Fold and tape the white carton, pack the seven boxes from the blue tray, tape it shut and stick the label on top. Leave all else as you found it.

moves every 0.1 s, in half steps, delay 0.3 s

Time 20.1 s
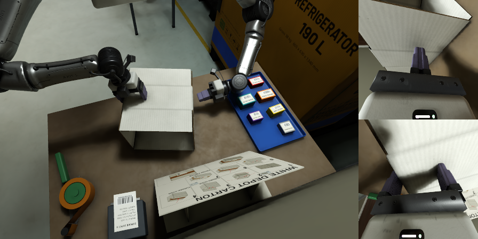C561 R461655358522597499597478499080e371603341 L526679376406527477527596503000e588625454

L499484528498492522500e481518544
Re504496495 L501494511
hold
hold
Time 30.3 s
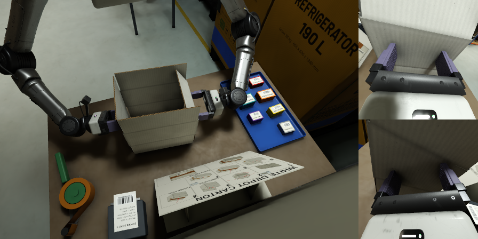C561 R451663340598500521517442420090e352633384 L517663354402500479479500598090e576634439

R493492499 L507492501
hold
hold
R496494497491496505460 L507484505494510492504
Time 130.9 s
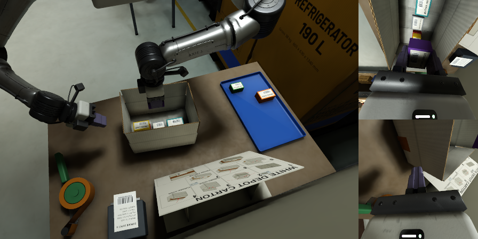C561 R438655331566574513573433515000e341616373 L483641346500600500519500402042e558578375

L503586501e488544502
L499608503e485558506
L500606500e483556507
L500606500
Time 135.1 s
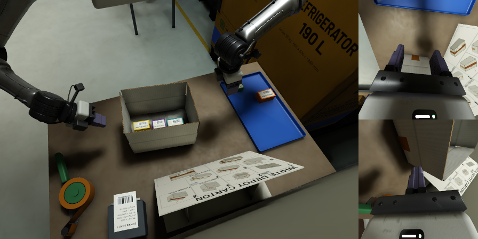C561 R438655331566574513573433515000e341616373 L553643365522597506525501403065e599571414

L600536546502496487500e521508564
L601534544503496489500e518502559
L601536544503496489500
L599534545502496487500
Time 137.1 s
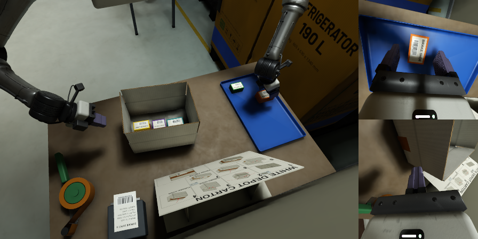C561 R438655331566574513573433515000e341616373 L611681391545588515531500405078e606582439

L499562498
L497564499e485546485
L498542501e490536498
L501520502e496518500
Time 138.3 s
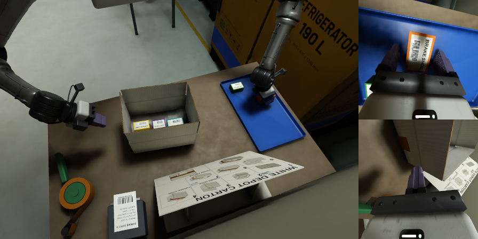C561 R438655331566574513573433515000e341616373 L610693391545588515531500405078e604590435

hold
hold
hold
hold
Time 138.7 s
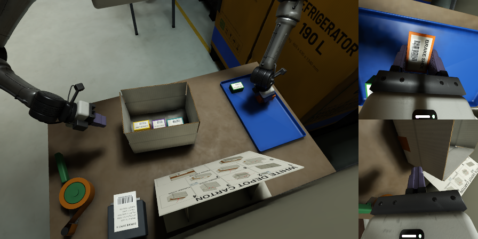C561 R438655331566574513573433515000e341616373 L610693391545588515531500405048e604590435

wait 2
L495454498
L488408495
L477388487
L462396480500500500500
L441410470500502500500e504462491
L426422465500504500500
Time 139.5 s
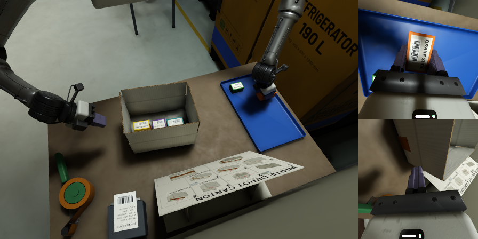C561 R437655331566574513573433515000e341616373 L609687391545588514531500405047e606585439

L417434460
L412442459502504499500
L407446454
L407448454500504500500
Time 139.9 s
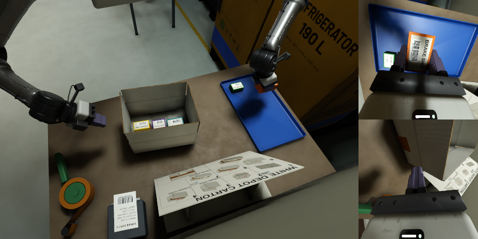C561 R438655331566574513573433515000e341616373 L598665385545588513529499404047e607577439

L408450456e476486429
L407450457501504502500
L407454457
L405456458500504500500
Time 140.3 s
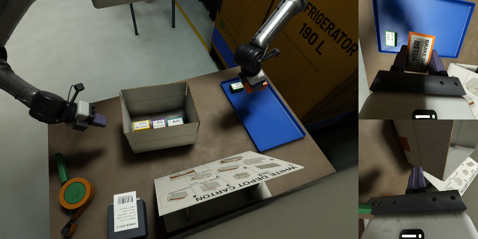C561 R437655331566574513573433515000e341616373 L579653376546588512527500404047e604576427

L401462460
L400468461500504500500
L398476462e435500417
L394484464500504500500e427484414
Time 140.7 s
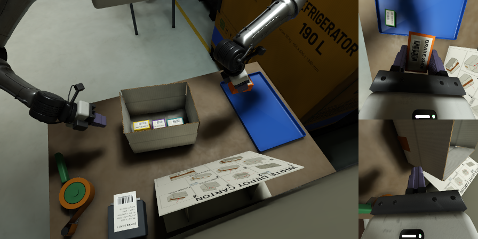C561 R438655331566574513573433515000e341616373 L560643367545588511525500403047e597574411

L391490466500504500500e414478412
L390496468500504500500e413492422
L392502472e411504432
L390504473501504502500e407490436
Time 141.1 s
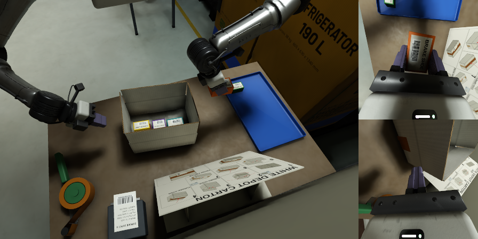C561 R438655331566574513573433515000e341616373 L538638359546588510522500403047e584573394

L390506473e397490439
L398506475
L435506485
L477502494
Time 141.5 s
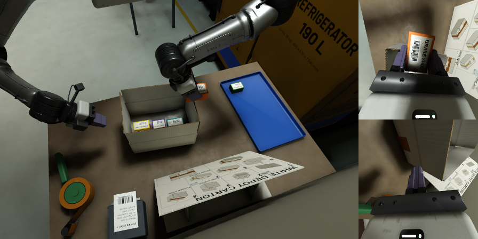C561 R438655331566574513573433515000e341616373 L518638353546588510521500402047e565571378

hold
hold
hold
hold
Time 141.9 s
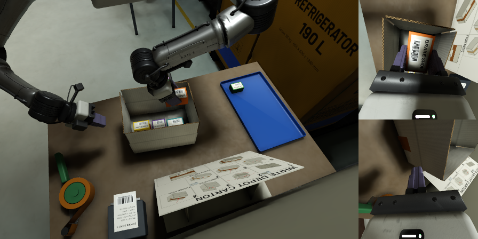C561 R437655331566574513573433515000e341616373 L500639349546588510519501402047e552572371

L500536500
L502574499
L498594501
L498592501
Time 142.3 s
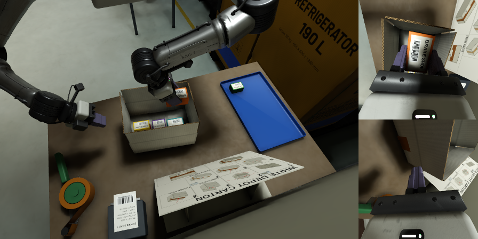C561 R437655331566574513573433515000e341616373 L501639349546588509519500402047e552572372

L500592500e479552502
L500592500
L500592500
L500590500
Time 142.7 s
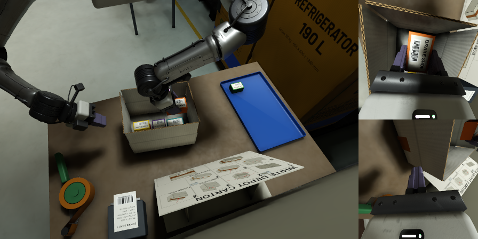C561 R437655331566574513573433515000e341616373 L501657349546588510519501402047e549583372

L500570500497502499500
L500546500497502499513
L499520498
L502508499
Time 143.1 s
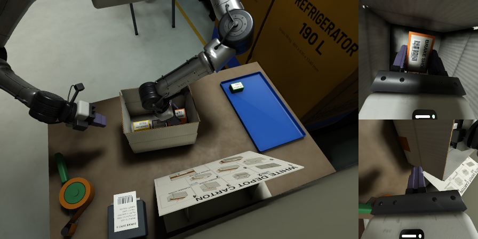C561 R438655331566574513573433515000e341616373 L501676349546588510519501402047e544595373

hold
hold
hold
hold
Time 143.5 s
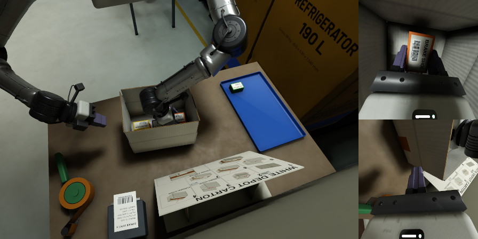C561 R438655331566574513573433515000e341616373 L501682349547588509519500402052e542598374

hold
hold
L500454500e511468492
L500410500e525440487
L500386496e530430488
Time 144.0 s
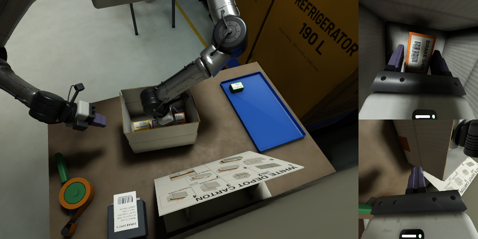C561 R438655331566574513573433515000e341616373 L501682349546588508519500402060e543599374

L499388498e528434492
L498388501e523428492
L501390502
L512390505
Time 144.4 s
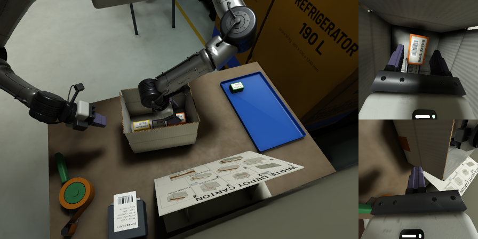C561 R438655331566574513573433515000e341616373 L501668348546588508518499402060e547589372

L525400514
L552426529500498504500
L576456541500498509500
L592488548499496512500
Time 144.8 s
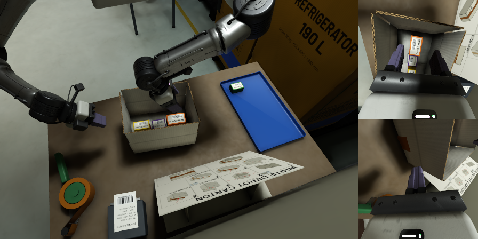C561 R438655331566574513573433515000e341616373 L501648349546588508518499402060e552575372

L593508550499496514510e605492573
L594520552497496515500
L591524551496498514500
L588530555498498513500
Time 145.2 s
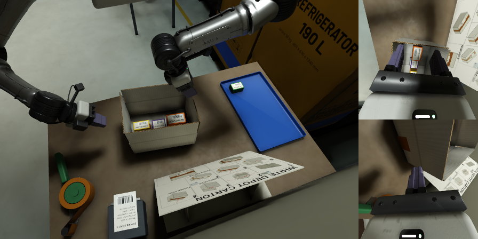C561 R438655331566574513573433515000e341616373 L516634356541591508520499402060e569568381

L587532556498496513500
L584536559497496515500
L581542561497496515500
L576546561498498513500e552512610
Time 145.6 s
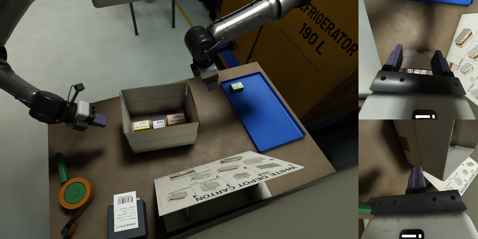C561 R438655331566574513573433515000e341616373 L535639368531595506522499402071e589569400

L573548563498498513500e543508611
L573548563496496514500e536506614
L573550563497496515500
L571552564497496515500
